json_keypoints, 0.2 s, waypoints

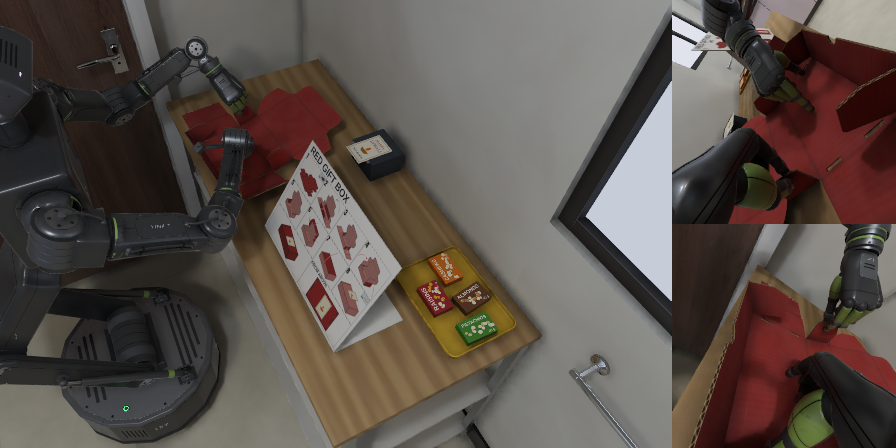R 490 146 14, 2 0 -100, 27 96 1, 68, tips 14 -11 123, 16 101 125, 6 44 73, -10 41 65, -21 39 59. L 559 312 67, 37 5 -93, -14 99 0, 0, tips 15 -42 124, 16 -54 125, 7 -45 63, -10 -42 56, -22 -41 51. Base. Camera 234 -984 1188, 29 54 -79, 90 -44 3
{"right": {"points": [487.5, 145.4, 133.7, 478.4, 103.7, 13.2, 502.5, 188.2, 14.2], "thumb": [13.8, -10.7, 123.4], "index": [15.9, 100.7, 125.4], "middle": [6.2, 43.6, 73.3], "ring": [-9.7, 40.6, 65.2], "little": [-21.0, 38.8, 59.1]}, "left": {"points": [514.8, 306.1, 178.2, 557.4, 322.4, 66.8, 560.3, 302.6, 66.8], "thumb": [14.5, -42.3, 123.7], "index": [16.4, -53.8, 124.9], "middle": [6.5, -45.3, 63.3], "ring": [-9.7, -42.0, 56.1], "little": [-21.8, -41.1, 50.9]}, "base": [0.0, 0.0, 0.000]}

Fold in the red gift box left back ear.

{"right": {"points": [489.0, 145.2, 121.6, 479.3, 102.5, 2.1, 503.1, 183.7, 1.1], "thumb": [14.6, -7.6, 124.8], "index": [15.1, 100.8, 125.8], "middle": [6.2, 43.6, 73.4], "ring": [-9.8, 40.7, 65.4], "little": [-20.6, 38.7, 59.1]}, "left": {"points": [495.6, 303.4, 171.9, 545.6, 321.1, 63.8, 548.4, 301.2, 63.7], "thumb": [18.4, -69.1, 110.7], "index": [22.2, -27.5, 110.7], "middle": [6.5, -45.2, 63.1], "ring": [-10.1, -41.5, 56.5], "little": [-21.4, -41.2, 50.8]}, "base": [-0.1, -0.1, 0.000]}
